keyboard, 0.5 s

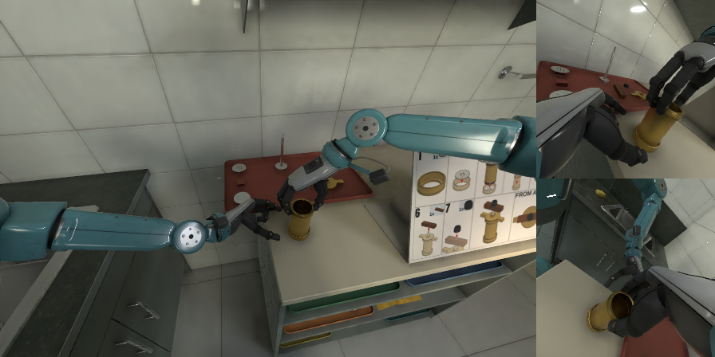R 83 357 316, 1 100 0, -100 1 -7, 49, tips 15 14 124, 24 78 125, 7 78 125. L 21 418 320, 90 42 -8, -9 1 -100, 50, tips 15 -2 125, 15 -91 125, 6 -44 74. Base. Head -10 40. Camera 456, 0 64 77, 100 0 0

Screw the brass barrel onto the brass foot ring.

R> f1 s1 e42 x15 L> x1
